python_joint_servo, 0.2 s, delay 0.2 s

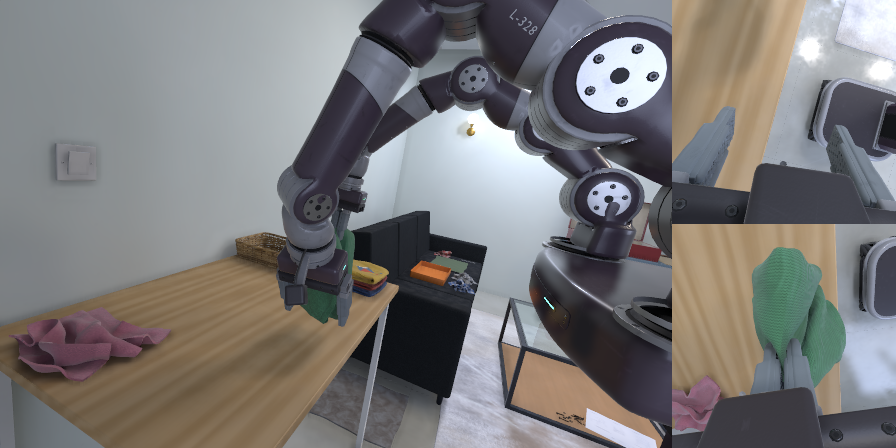R joints 0 45 5 80 0 44 90, 568 -186 277, 9 0 -100, -100 -1 -9, 7. L joints 1 55 -14 116 -125 -34 45, 472 95 217, 4 -45 -89, -100 -10 0, 85. Torso joints 821. Base. Camera 273 557 463, 37 -91 -19, -91 -40 14
right.servo_j([-0.002, 0.788, 0.090, 1.403, 0.005, 0.769, 1.563])
right.gripper.move(0.007)
left.servo_j([0.016, 0.966, -0.252, 2.020, -2.183, -0.589, 0.790])
left.gripper.move(0.085)
torso.move(0.821)
base.move(0.000, 0.000, 0.000)

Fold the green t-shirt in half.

right.servo_j([0.004, 0.792, 0.089, 1.399, 0.009, 0.770, 1.555])
right.gripper.move(0.005)
left.servo_j([0.009, 0.967, -0.253, 2.018, -2.185, -0.586, 0.799])
base.move(0.010, -0.045, 0.000)
